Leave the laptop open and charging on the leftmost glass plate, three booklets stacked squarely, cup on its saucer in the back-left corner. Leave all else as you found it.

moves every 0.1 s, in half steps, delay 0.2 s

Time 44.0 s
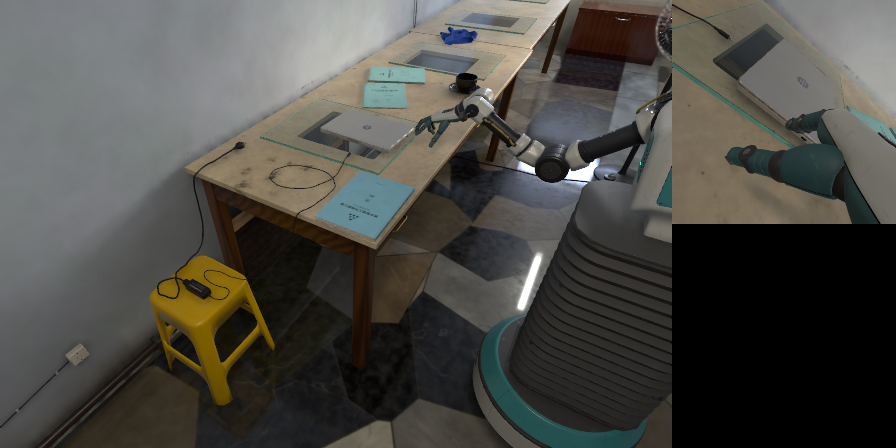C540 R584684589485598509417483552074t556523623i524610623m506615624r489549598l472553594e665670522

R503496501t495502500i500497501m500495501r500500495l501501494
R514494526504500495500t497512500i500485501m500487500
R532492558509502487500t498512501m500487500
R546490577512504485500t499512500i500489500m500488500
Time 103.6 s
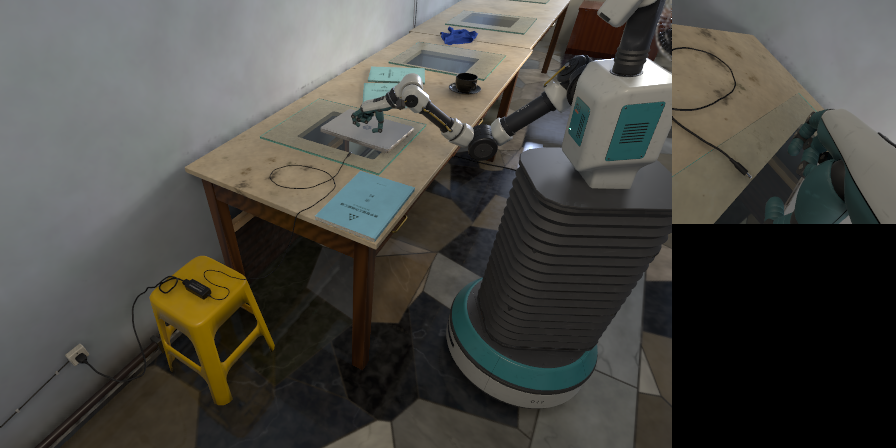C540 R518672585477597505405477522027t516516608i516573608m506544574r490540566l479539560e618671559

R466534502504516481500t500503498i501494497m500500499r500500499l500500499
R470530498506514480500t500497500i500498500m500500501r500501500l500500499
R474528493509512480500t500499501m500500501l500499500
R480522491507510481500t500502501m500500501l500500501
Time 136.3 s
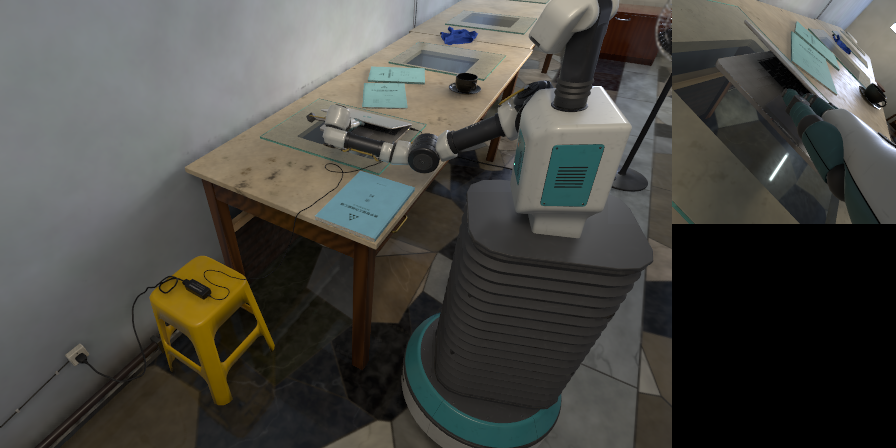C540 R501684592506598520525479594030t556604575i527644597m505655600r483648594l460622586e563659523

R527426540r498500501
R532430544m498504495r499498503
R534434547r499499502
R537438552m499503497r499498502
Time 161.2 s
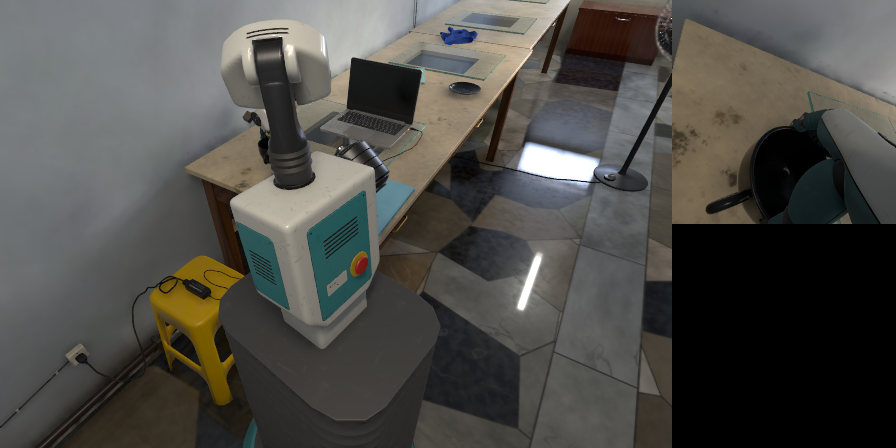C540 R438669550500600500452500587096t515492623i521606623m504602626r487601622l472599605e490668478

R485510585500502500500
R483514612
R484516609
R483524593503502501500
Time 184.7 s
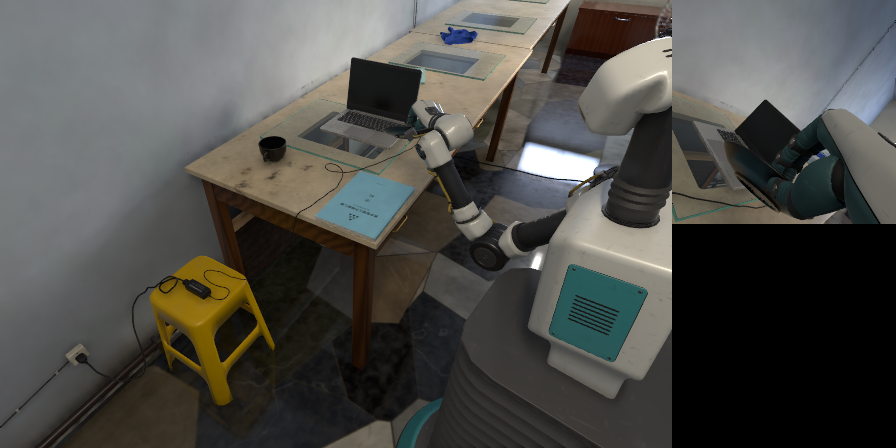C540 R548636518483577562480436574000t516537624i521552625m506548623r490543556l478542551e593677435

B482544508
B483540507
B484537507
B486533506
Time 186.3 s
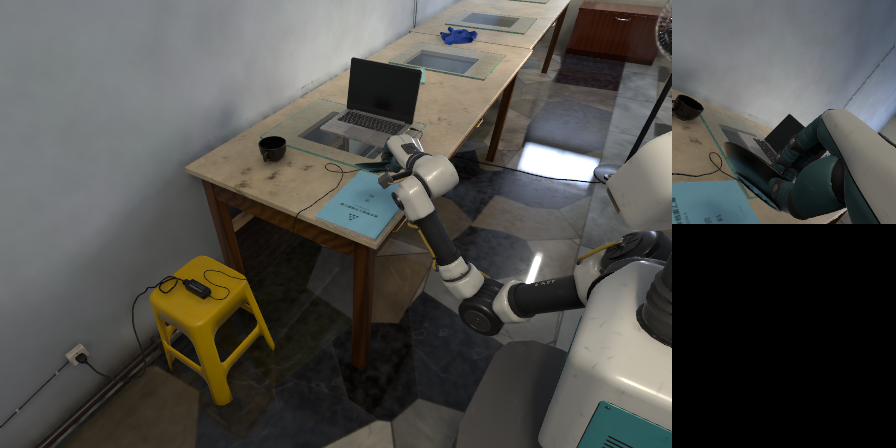C540 R526636472480577561477436573000t515537624i521552625m506549623r490543556l478542551e575677388

B517503500
B521503500
B525503500
B528503500
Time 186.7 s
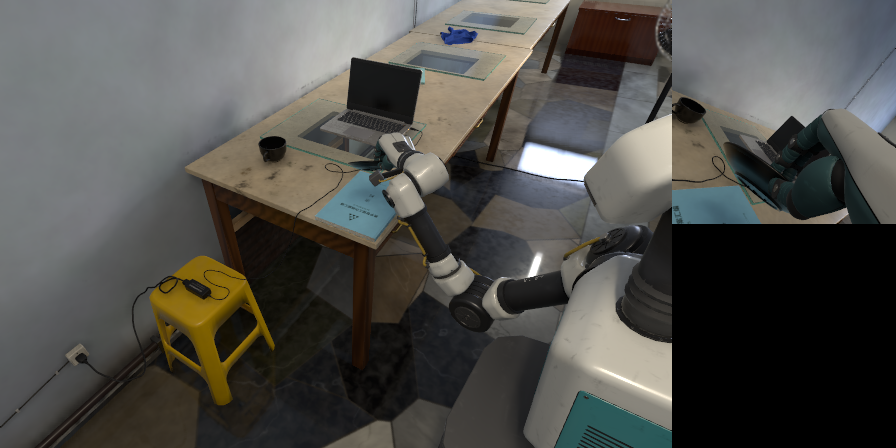C540 R521636474480577561476436573000t515537624i521552625m506549623r490543556l478542551e571677390

B531504500
B535505500
B538505500
Rt496526488m498482485 B541505500
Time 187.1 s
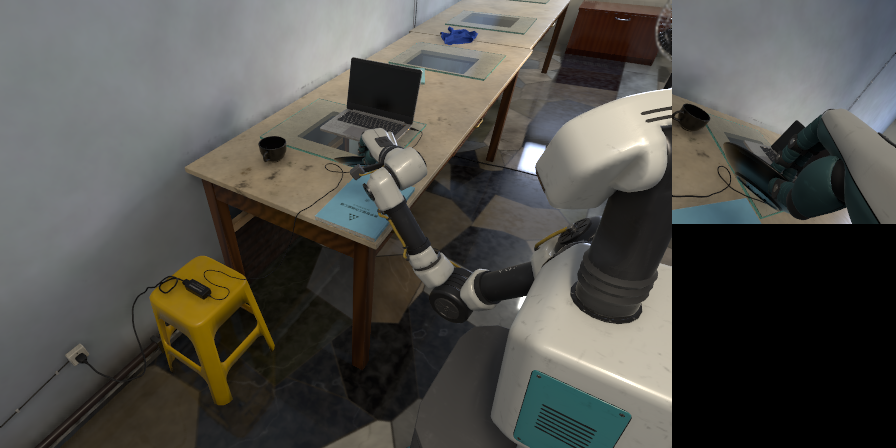C540 R510637481480577561477436573000t515537624i521552625m506549623r490543556l478542551e561677396

B543506500
B546506500
B548506500
B550506500
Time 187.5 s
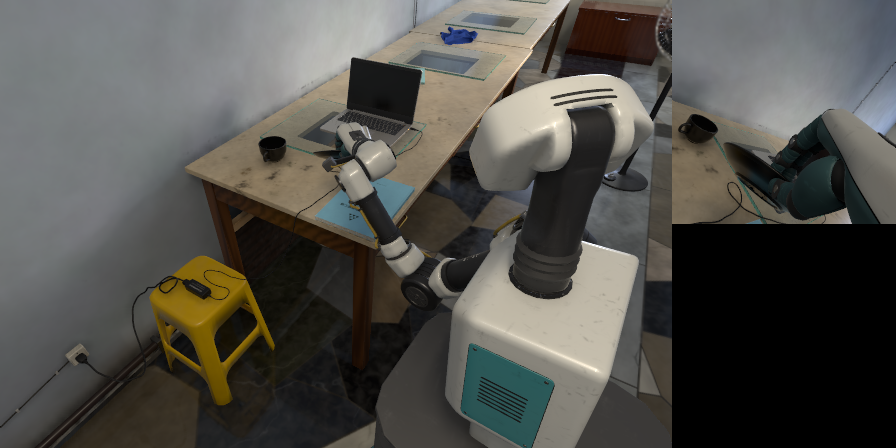C540 R495637489480577561477436573000t514536624i521552625m506548623r490543556l478542551e546677404

B551507500
B553507500
B554507500
B554507500
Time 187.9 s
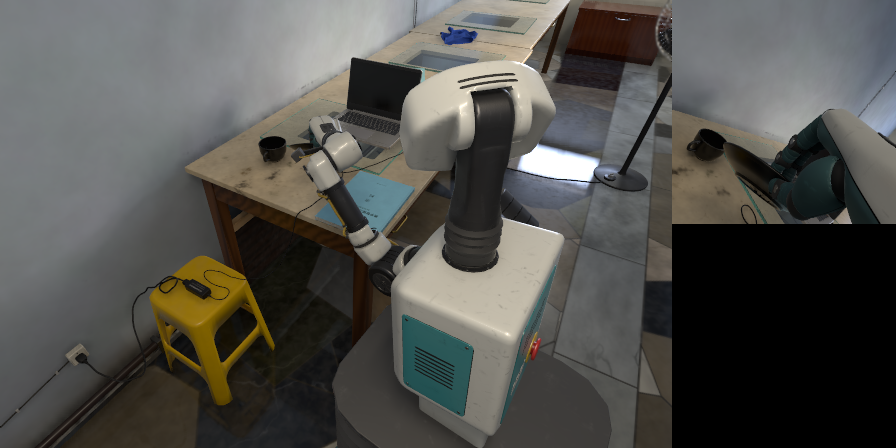C540 R474636501480577561477436573000t514536624i521552625m506548623r490543556l478542551e523677418

B555507501
B555507501
B555507500
B554507499
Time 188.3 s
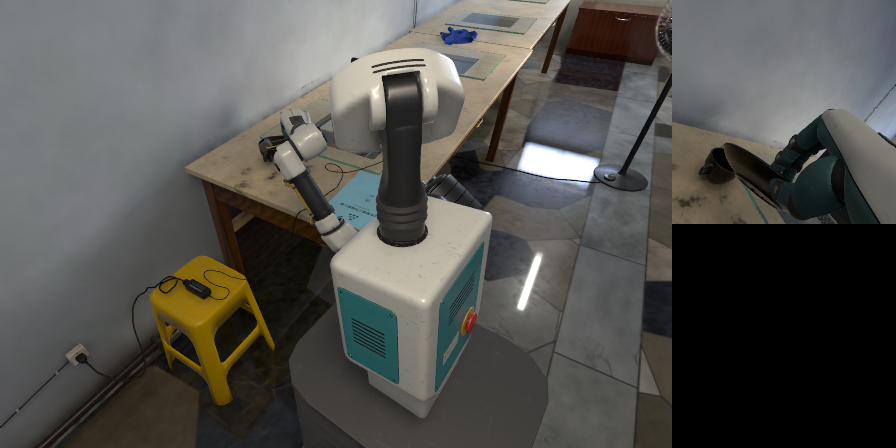C540 R454637513480577561476436573000t514536624i521552625m506548623r490543556l478542551e503677429

B552507500
B551507500
B549506500
B548506500
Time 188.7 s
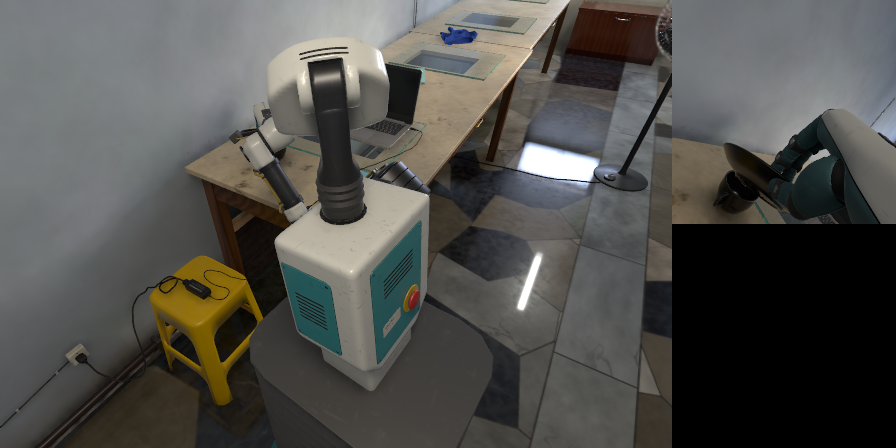C540 R434637524480577561476436573000t514536624i521552625m506549623r490543556l478542551e483677440

B546506500
B544506500
B541505500
B538505500
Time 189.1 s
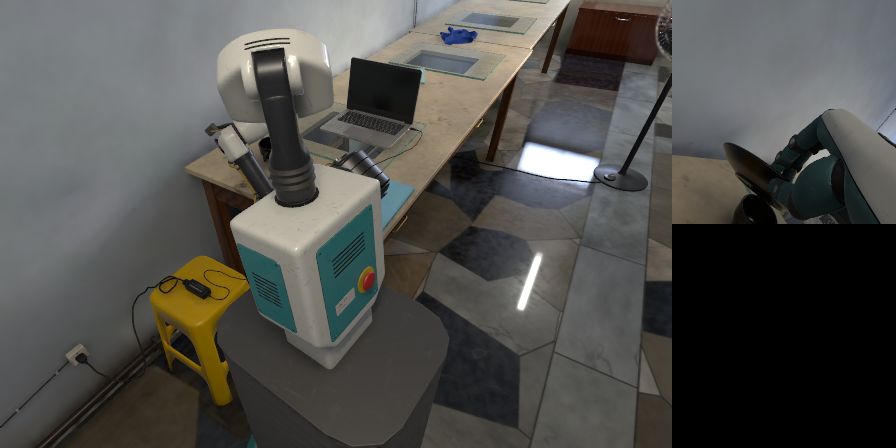C540 R419637532480577561477436573000t514536624i521552625m506548623r490543556l478542551e470677447

B535505500
B531504500
B528503500
B524503500
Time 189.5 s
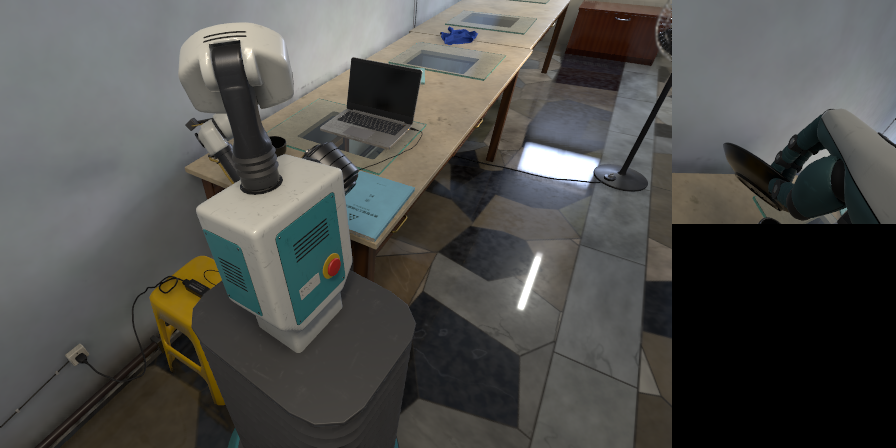C540 R404637541480577561476436573000t514536624i521552625m506549623r490543556l478542551e453677457

B520503500
B517502500
B513502500
B509501500
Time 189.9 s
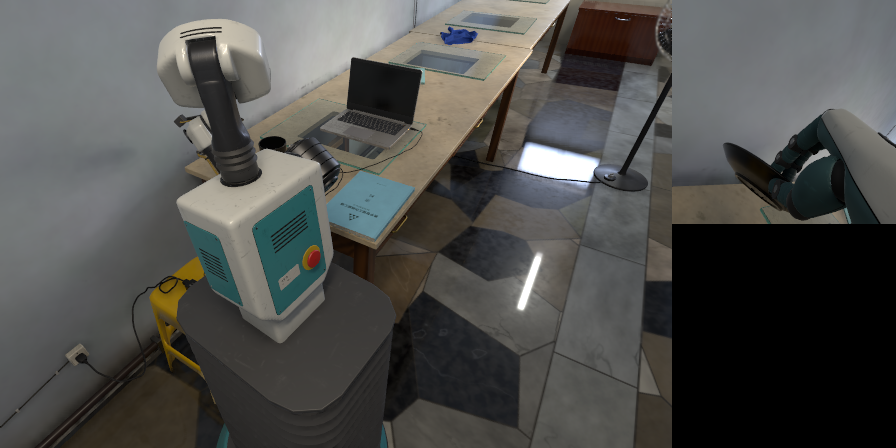C540 R397637545480577561476436573000t514536624i521552625m506549623r490543556l478542551e447677461

hold
Rt495527488i498483492
hold
Ri498484493
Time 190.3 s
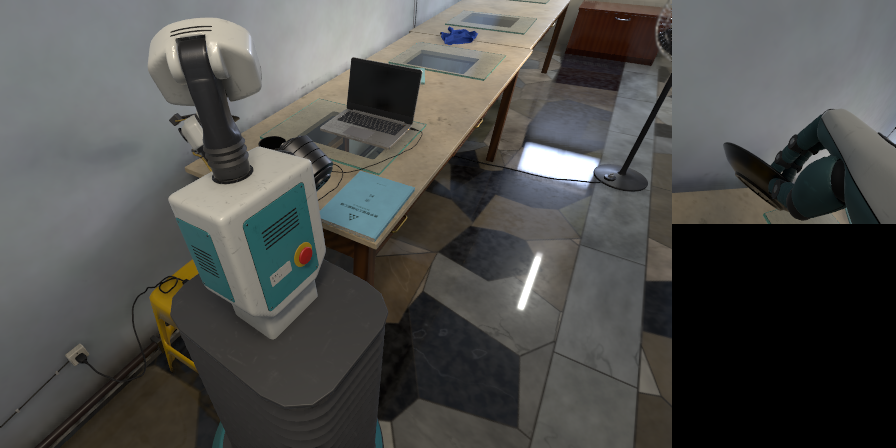C540 R394637547480577561476436573000t514536624i521552625m506549623r490543556l478542551e443677463

Ri497489495
Rt499528487m497480484
Rt500528488i500485493
Ri498490495
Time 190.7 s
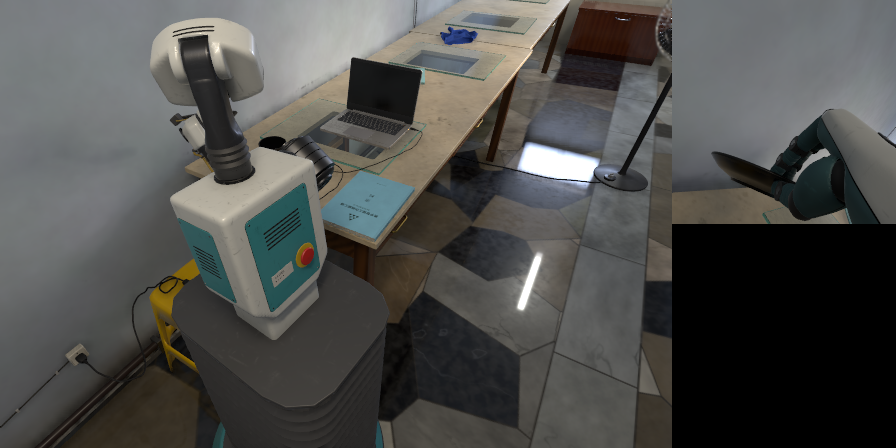C540 R394637547480577561476436573000t511536624i521549625m506550623r490543556l478542551e443677463

hold
hold
R492520529t502528487i497492496m497479484
R482544561i497493497
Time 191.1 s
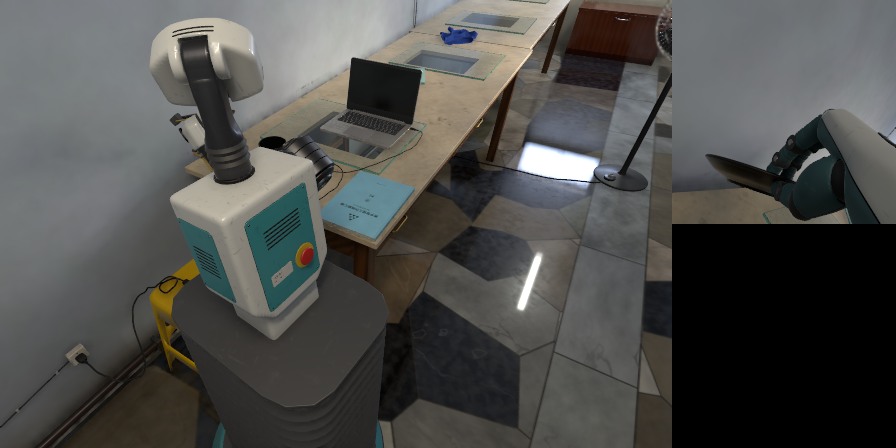C540 R394636547480577561476436573000t511536624i524548624m507550623r490543556l478542551e443677463

R478562582
R480562577t502528488i497491496
R486562556i497489495
R490564537
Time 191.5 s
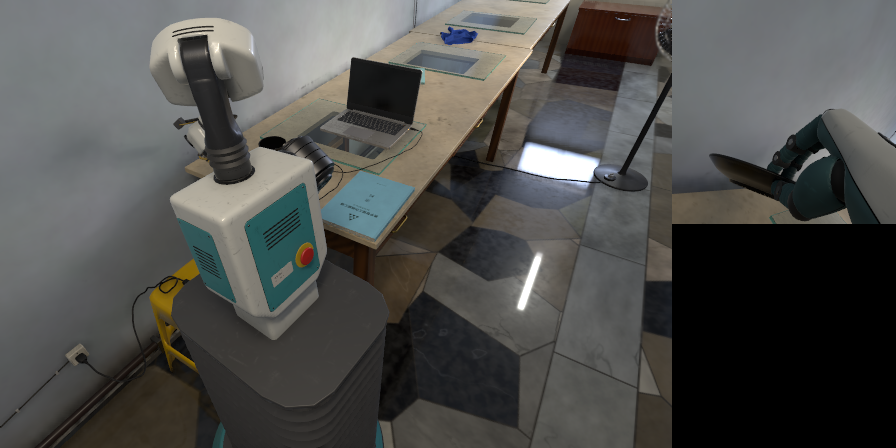C540 R390648561480577561476436573000t511536623i523550625m506550623r490543556l478542551e449676469

R496568517
R498570504t503528488
R501574497
R500572496
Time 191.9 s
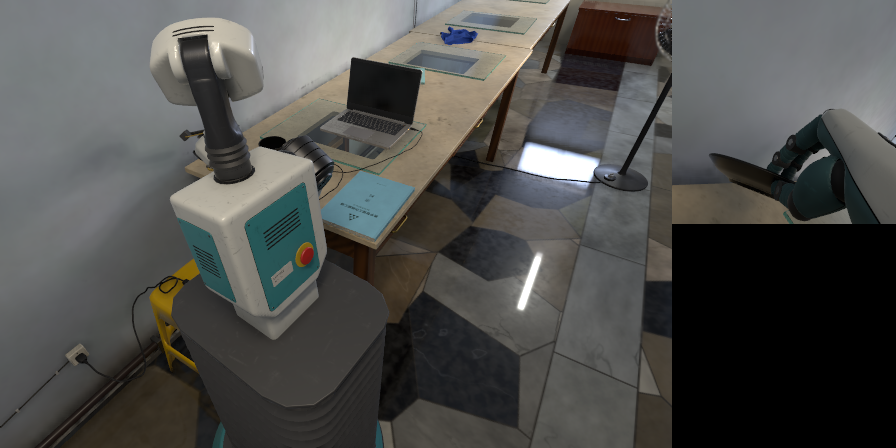C540 R389662566480577561476436573000t511536623i524549625m506550623r490543556l478542551e453679468

R501564494
R502558492
R503552489
R503548489
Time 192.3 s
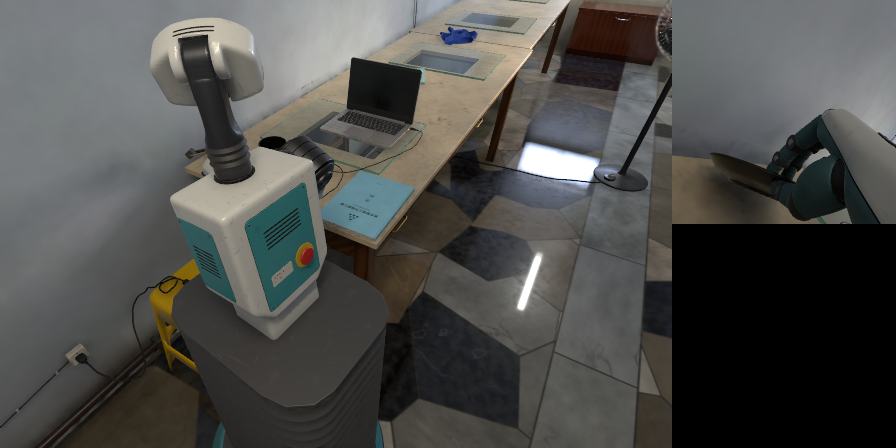C540 R389675566480577561476436573000t512536624i524549625m506550623r490543556l478542551e456681465

R503548489t504528488
R504548491
R502538492
R502528492t504530487m498482486
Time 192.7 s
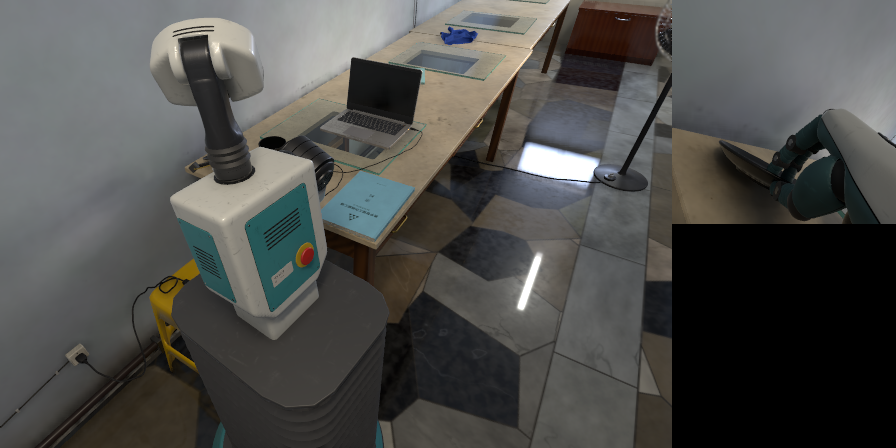C540 R389686564480576561477435573000t512535624i523549625m506548622r490543556l478542551e459684462

R503522493
R503520493
R502512496t505532486i497491496m498483487
R501504497
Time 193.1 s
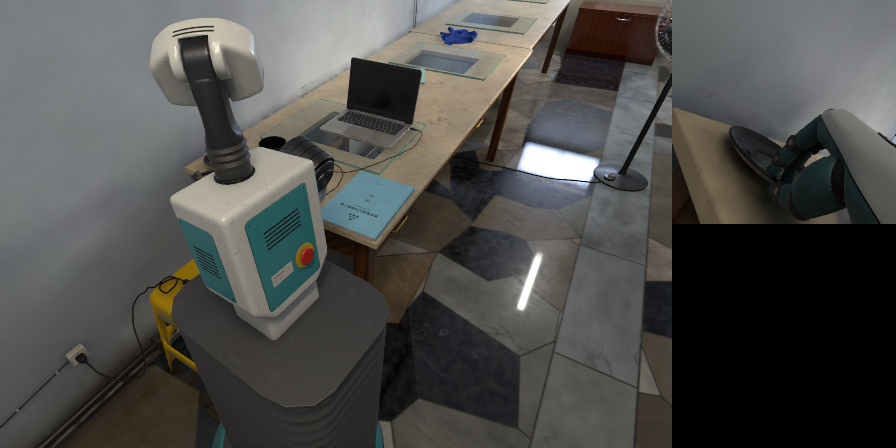C540 R390692563480576562477435572000t512534624i523548624m506548621r490543556l478542551e461685460

hold
hold
Rt502517494i499495498m499491494
Rt499500500i501500500m500499500
Rt500498500i500502500m500502500
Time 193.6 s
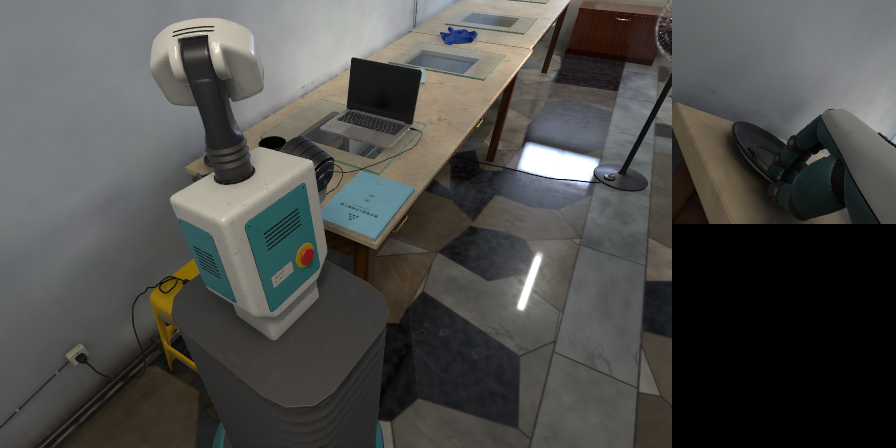C540 R390694563480576562477435572000t513534624i522548624m506548621r490543556l478542551e461685460

Rt500497500i500504500m500505501
Rt501492499i500515501m500513502r500499502l500499501
Rt502493499i501518500m500514502r500496504l501497503
Rt502495500i501513501m500511503r500499505l500499504
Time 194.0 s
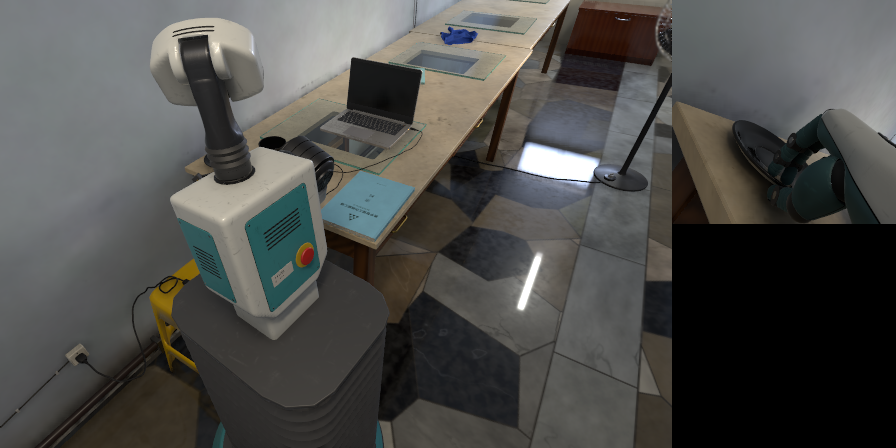C540 R390694563480576561477435573006t513530625i523551624m506551622r490543556l478542551e461685460

Rt502497500i500504500m500506502r500499503l500499503
R503496489t502498501r500501505l501499506
R507494477i500499500
R511482465m500501500
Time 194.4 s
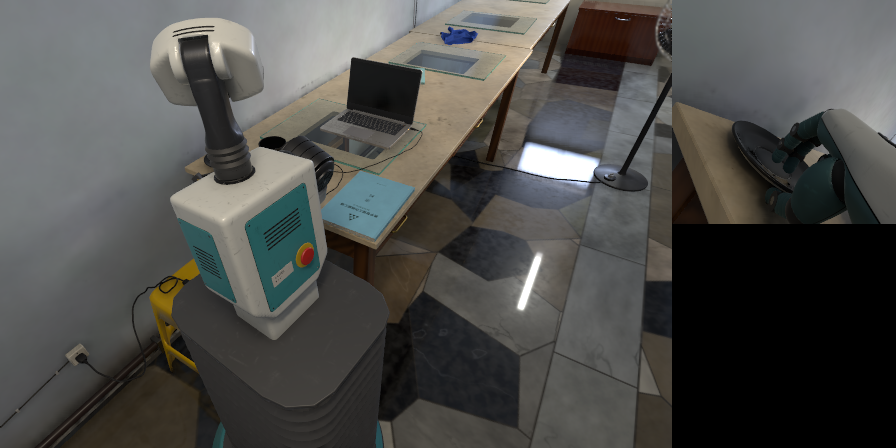C540 R390694562480576561477435573024t515526624i523566625m506564625r490541561l478539556e461685459

R514462458r500500502
R512438459t500502500
R509418469t500503500r500499501
R506406475t499503500r500499501
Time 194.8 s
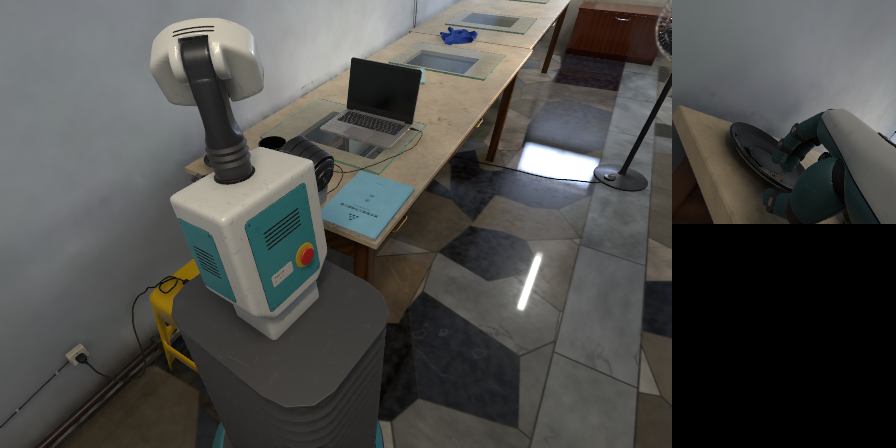C540 R392688555480576561477435573025t516525624i524566625m506565625r490541565l479539559e464688455

R505402478
R505424482
R504456488
hold
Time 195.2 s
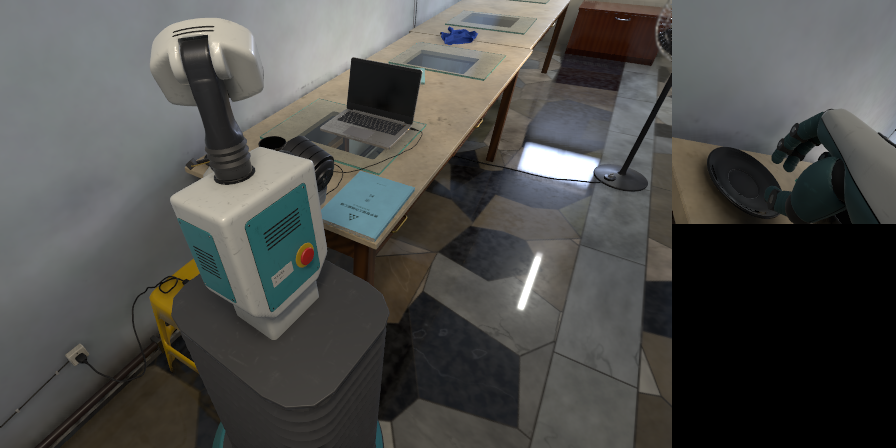C540 R393672551480576561477435573022t515528624i524566625m506565625r490540566l479539559e461687455

R501496497
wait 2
Rt500493502i501510501m500505501r500500501
Rt499472501i501532498m500521501r499502515l500499504
Rt498453493i499547491m500540496r497524541l499507529
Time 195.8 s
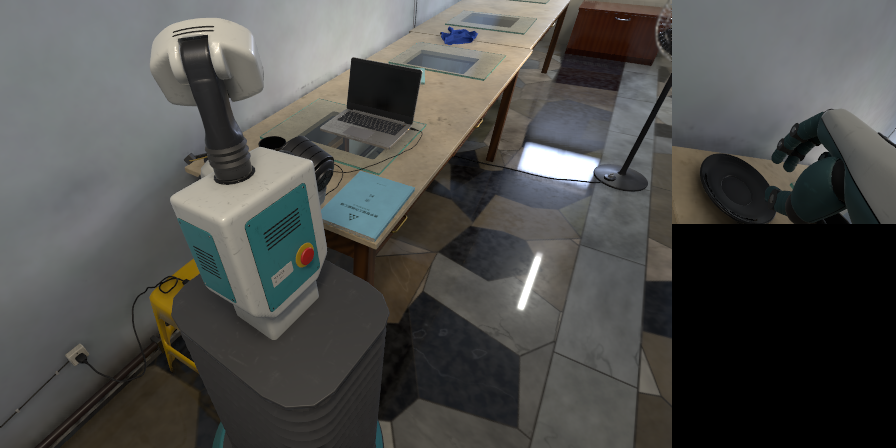C540 R394669551480576561476435573025t515527625i524567626m506566625r490540566l479539559e459687455

Rt500447483i498549484m498553487r496566545l494540545
Rt499461481i496531486m498545482r497585522l491580524
Rt500480487i498519488m498526486r500567499l491576499
Rt501493494i499508494m499511493r502527492l495546482
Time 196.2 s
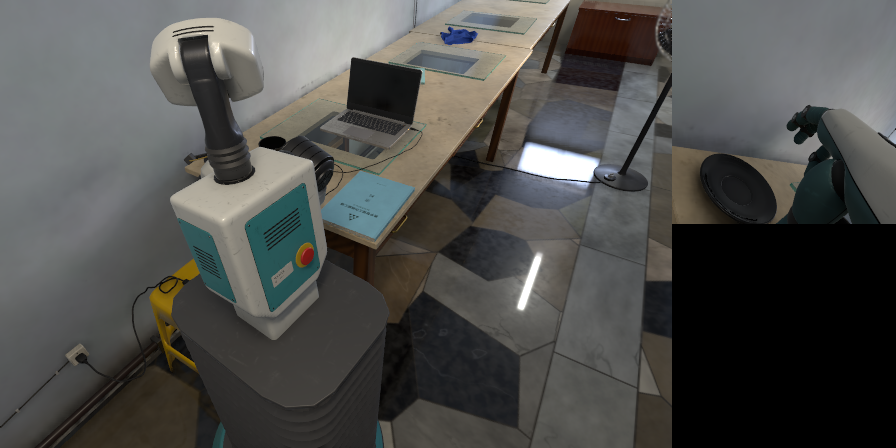C540 R394669551480576561476435573096t514477617i523618615m505613619r487580615l477558600e459687455

Rt502498497m500503498r501510494l499516487
R506494501497500499500t501503502i500496504m500495504r500497504l502500500
R536480515485498495500t500504504r500497503
R568464533472494489500t500504504i500495504m500495504
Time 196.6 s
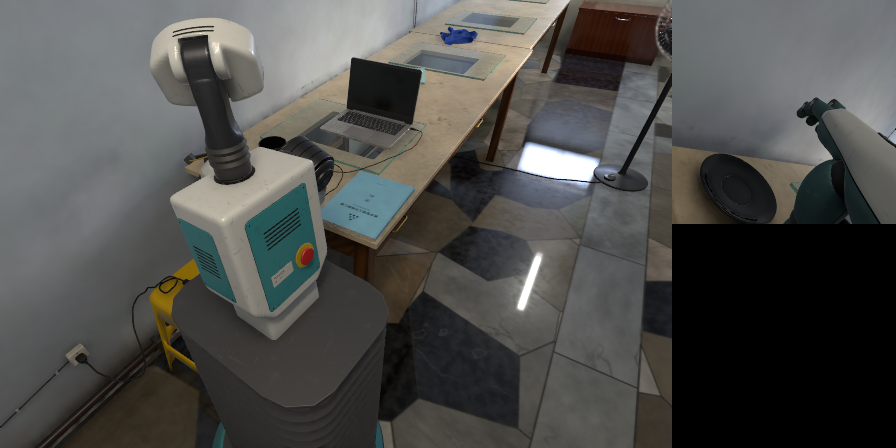C540 R394669551480576561476436573096t515464607i521630607m504630609r488628606l469623586e459687455

R587456540464490485500t500504504i500496504m500496504r500498502
R587462540463488483500t500504502i500497501m500499500r500499501
R587470540463490483500t501516508i499490505m500495501
R586478538464490485500t500503501i500497501m500499500
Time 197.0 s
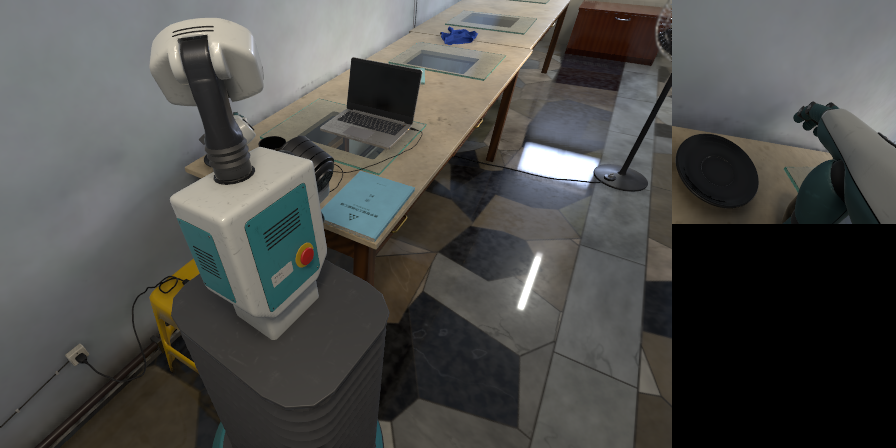C540 R407664557484588545469453582096t515469612i521624613m504623614r488623611l472617593e469681469

R587490540463490486500t500512506i500492504m500495502
R588498539462490484500t501523508i500486505m500492503
R587504540462492484500t502530510i499483506m500491503
R580504537465492486500t500488494i500508497m500504499
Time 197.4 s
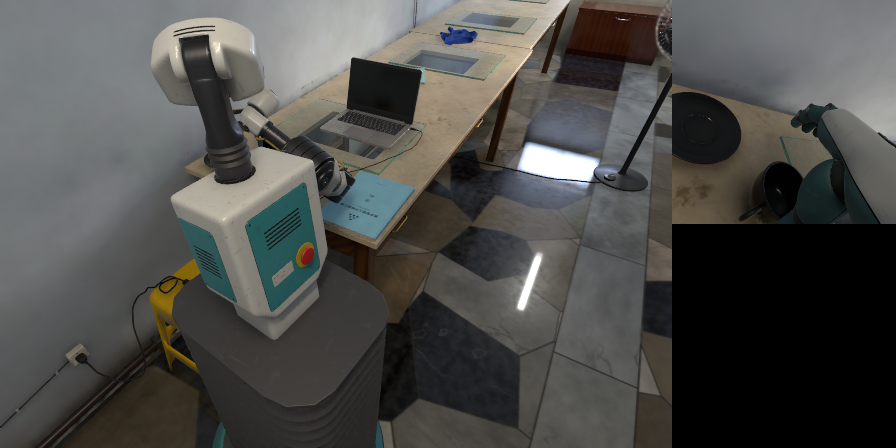C540 R427662566493598517457482589096t515485620i521612618m504618616r488623611l472617593e496658492

R552502522479494492500t499475490i500516494m500508499
R520498506m500508498
hold
Rt500497498
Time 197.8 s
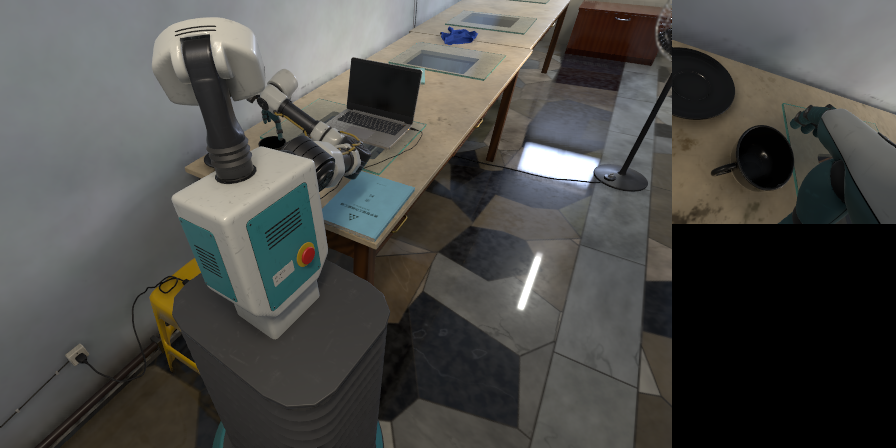C540 R439663571500600500453500588096t515474615i521620615m504622616r488623611l472617592e503647497

hold
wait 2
R499498498
hold
hold
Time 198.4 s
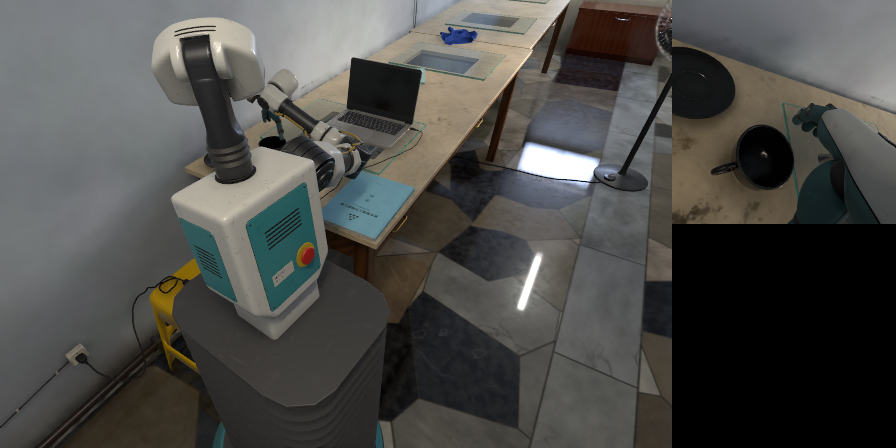C540 R438663571500600500453500588096t515472613i521621614m504622615r488623611l472617592e503648497

hold
R487516525
R473538550t500504503i500495504m500495504r500495504l500497502
R462554557i500498501m500499500
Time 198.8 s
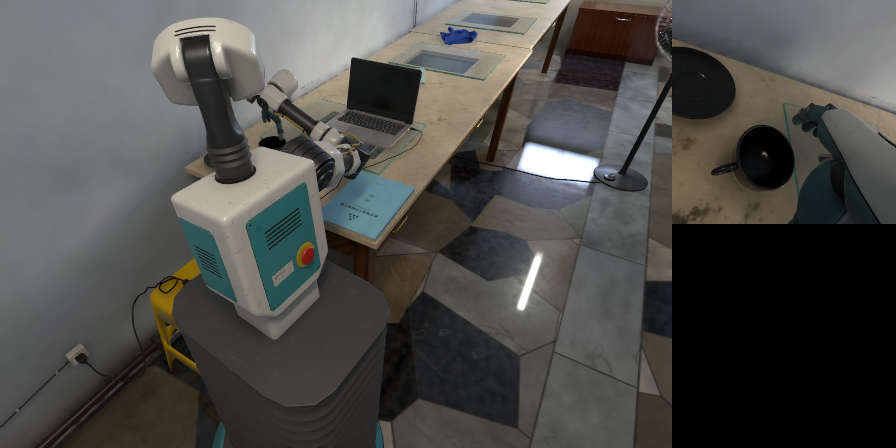C540 R438664571500600500453499588096t515472613i521621614m504622615r488623611l472617592e499650497

R467554549t501519508i500490504m500495501r500496503
R480556529t500503502i500498501m500499500
R492558510t500514505i500490505m500494503
R502558499t502529506i500482506m500490504
